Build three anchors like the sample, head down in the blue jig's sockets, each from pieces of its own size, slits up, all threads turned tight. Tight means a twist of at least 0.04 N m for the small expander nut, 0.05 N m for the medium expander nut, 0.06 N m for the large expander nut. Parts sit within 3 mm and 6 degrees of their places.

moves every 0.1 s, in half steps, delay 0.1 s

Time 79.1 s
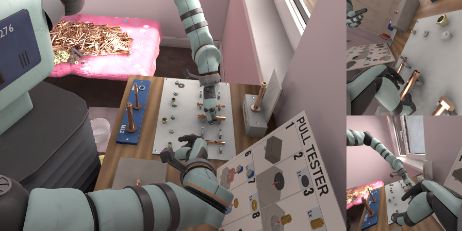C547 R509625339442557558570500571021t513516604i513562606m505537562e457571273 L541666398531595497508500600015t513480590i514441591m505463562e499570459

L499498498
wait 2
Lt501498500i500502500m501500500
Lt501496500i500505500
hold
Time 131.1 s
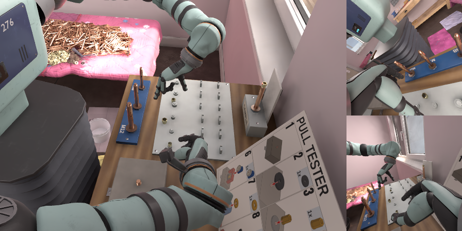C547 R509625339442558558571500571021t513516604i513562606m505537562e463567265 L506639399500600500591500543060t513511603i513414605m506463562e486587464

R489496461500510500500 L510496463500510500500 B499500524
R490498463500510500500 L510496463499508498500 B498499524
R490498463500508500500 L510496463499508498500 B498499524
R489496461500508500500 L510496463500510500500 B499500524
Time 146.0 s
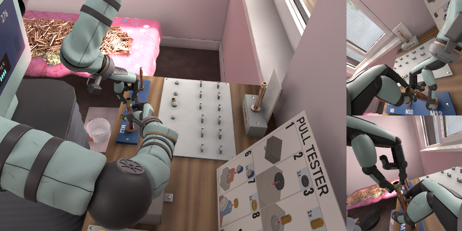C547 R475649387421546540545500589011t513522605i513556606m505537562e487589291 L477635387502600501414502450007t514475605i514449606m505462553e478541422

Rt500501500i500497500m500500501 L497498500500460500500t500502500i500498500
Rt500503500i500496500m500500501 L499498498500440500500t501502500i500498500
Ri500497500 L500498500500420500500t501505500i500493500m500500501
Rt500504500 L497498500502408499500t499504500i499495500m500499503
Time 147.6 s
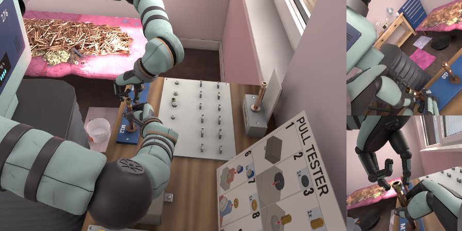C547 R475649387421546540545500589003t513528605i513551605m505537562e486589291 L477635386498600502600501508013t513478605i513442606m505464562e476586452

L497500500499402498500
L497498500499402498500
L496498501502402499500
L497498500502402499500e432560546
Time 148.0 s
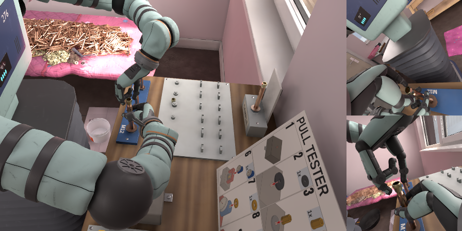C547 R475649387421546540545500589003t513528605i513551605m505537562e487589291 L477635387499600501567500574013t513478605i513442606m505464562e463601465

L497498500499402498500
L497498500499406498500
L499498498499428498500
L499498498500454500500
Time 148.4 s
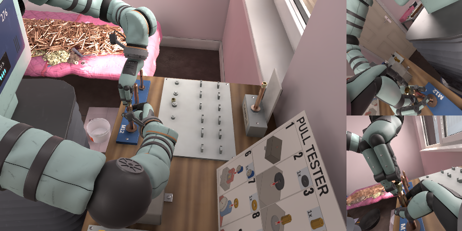C547 R475649388421546540545500589003t513528605i513551605m505537562e486589291 L477635387500600500507500600013t513478605i513442606m505464562e450611472

L499498498500476500500
hold
hold
hold
hold
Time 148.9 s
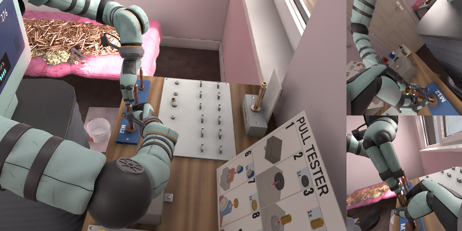C547 R475649388421546540545500589003t513528605i513551605m505537562e486589291 L477635387500600500497500600013t513478605i513442606m505464562e448612472

hold
L496498498
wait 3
L499498498500508500500t499494500i500508500
L499496498500516500500
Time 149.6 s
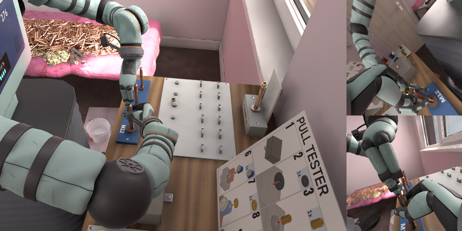C547 R475649387421546540545500589003t513528605i513551605m505537562e486589291 L477635386500600500499500600011t513477605i513444606m505464562e448612472

L499496498500516500500t500494500i501509499
L499498498500512500500i501507499
L497498500500512500500t500495498i501507498
L497498500500520500500t501490496i502511496m500500498
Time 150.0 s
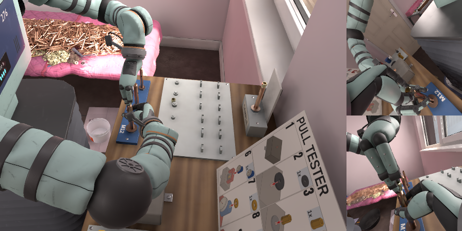C547 R475649387421546540545500589003t513528605i513551605m505537562e486589291 L477635386500600500510500600006t513474605i513450606m505464562e450611472

L497498500502538499500t501486495i502514495m500500497
L497498500502558499500i502513495
L499496498500580500500m500500497
L499496498501598502500
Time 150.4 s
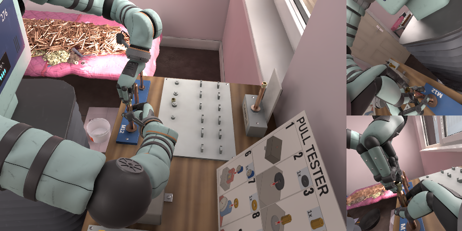C547 R475649388421546540545500589003t513528605i513551605m505537562e486589291 L477635386501600500551500586005t513474604i513451606m505463559e458604468

L497496500500606500500m500500497e571440444
L497496500500608500500
L497496500500610500500
L497496500499608498500m500500498
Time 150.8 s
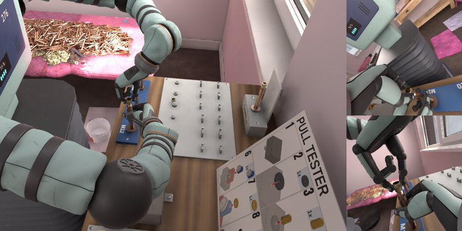C547 R475649387421546540545500589003t513528605i513551605m505537562e486589291 L476635386500600500598500522005t513474604i513451606m505463556e473589455

L497496500499608498500
L497496500500608500500
L500496500500608500500m500499498
L500496500499608498500
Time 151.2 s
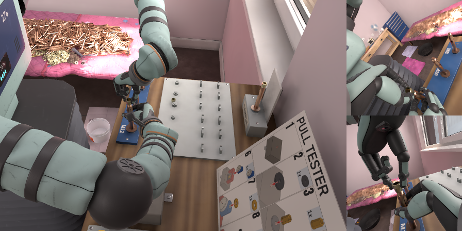C547 R475649387421546540545500589003t513528605i513551605m505537562e486589291 L477635387500600500582500443005t513474604i513451606m506463554e481571438

L497496500499608498500
L497496500500608500500e502440444
L498496501500608500500
L498498501500608500500
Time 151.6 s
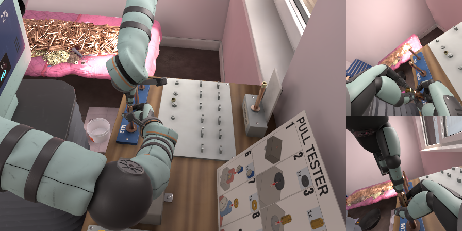C547 R475649387421546540545500589003t513528605i513551605m505537562e486589291 L477635387500600500514500401005t513474604i513451606m506462553e482557426

L498496501500608500500
L497496500500608500500
L497496500500606500500e490458500
L497496500500602500500
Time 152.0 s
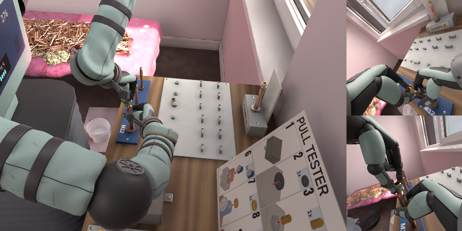C547 R475649387421546540545500589003t513528605i513551605m505537562e486589291 L477635386500600501436500423005t513474604i513451606m506462553e480546421

L498498501500576500500
L498496501498546501500
L497496500497522500500
hold
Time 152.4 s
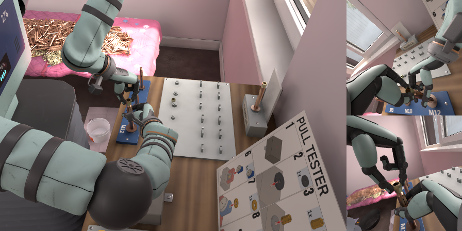C547 R475649387421546540545500589003t513528605i513551605m505537562e487589291 L477635386500600500411500455005t513474604i513451606m506462553e478541424

hold
hold
hold
L498496501
L500496503
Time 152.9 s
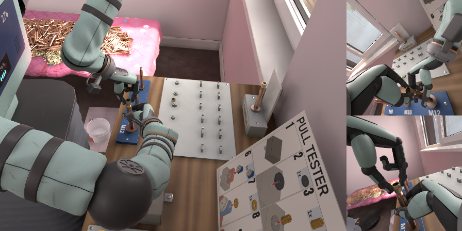C547 R475649387421546540545500589003t513528605i513551605m505537562e487589291 L477635386500600500411500455005t513474604i513451606m506462553e478541424

hold
hold
hold
L497496500500496500500t500493498i501506498
L497496500500492500500t501500500i500501500
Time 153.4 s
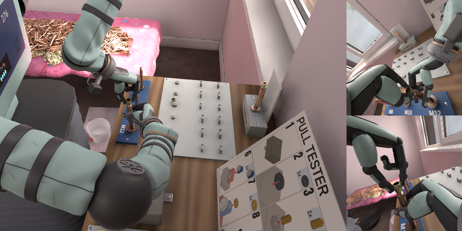C547 R475649387421546540545500589003t513528605i513551605m505537562e487589291 L477635387500600500411500454005t513474604i513451606m506462553e478541424

L498496501500488500500t500501500i500499500
L498496501500480500500t500502500i500499500
L498496501500460500500t500502500i500498500
L497496500500438500500t500502500i500497500
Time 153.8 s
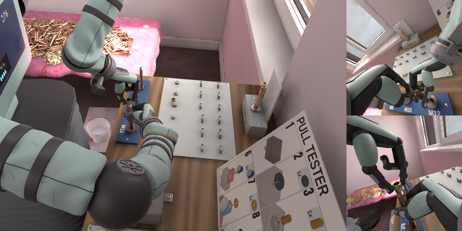C547 R475649387421546540545500589003t513528605i513551605m505537562e487589291 L477635387500600500418500442009t513476605i513449606m506462553e479543423

L497498500500416500500t500504500i500494500m500501503
L498498501500400500500t500503500
L497498502500394500500t500501500m500501506e512556513
L496498501500392500500t500499500
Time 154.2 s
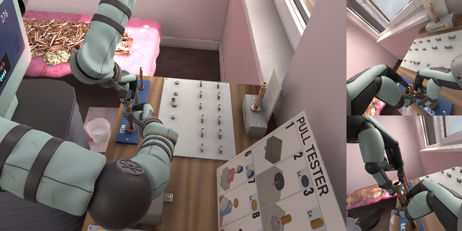C547 R475649387421546540545500589003t513528605i513551605m505537562e487589291 L477635386500600500472500404014t513480605i513443606m506463556e481552423

L497498502500392500500m500500502
L497498502500392500500i500500499m500500502
L498498501500392500500
L498498501500394500500m500500502e494574563
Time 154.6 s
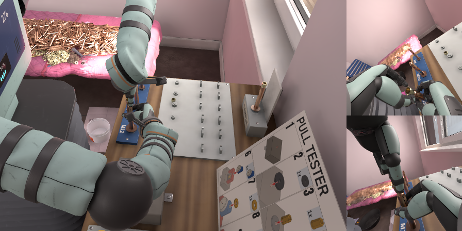C547 R475649387421546540545500589003t513528605i513551605m505537562e487589291 L477635386500600500552500415013t513479605i513443605m506464560e482565433

L496498501500394500500m500500502
L497500502500392500500
L498500501500392500500
L497498500500392500500
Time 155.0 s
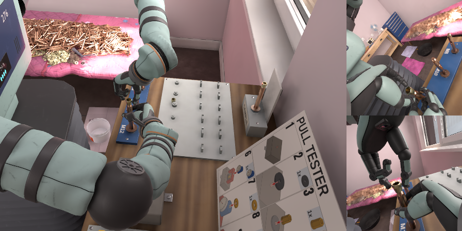C547 R475649387421546540545500589003t513528605i513551605m505537562e486589291 L477635386500600500598500481013t513479605i513443605m506464562e477582449

L497498500500392500500
L497498500500392500500e439578569
L497498500500392500500
L497498500500392500500
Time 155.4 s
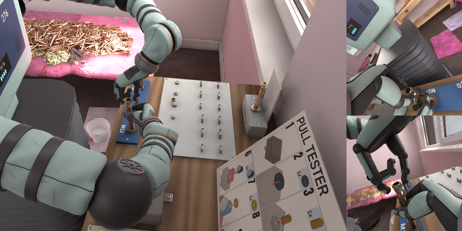C547 R475649387421546540545500589003t513528605i513551605m505537562e486589291 L477635386500600500581500559013t513479605i513443605m506464562e464599464

L497498500500392500500e428564544
L499498498500396500500
L499498498500422500500
L499496498498452501500
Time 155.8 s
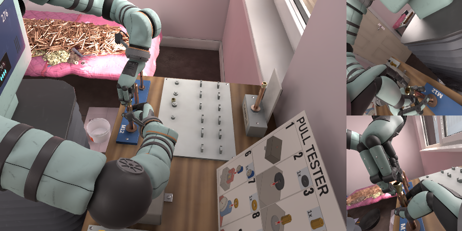C547 R475649388421546540545500589003t513528605i513551605m505537562e486589291 L477635386501600500516500599013t513479605i513443605m506464562e451610472

L499496498498476501500
hold
hold
L497498500
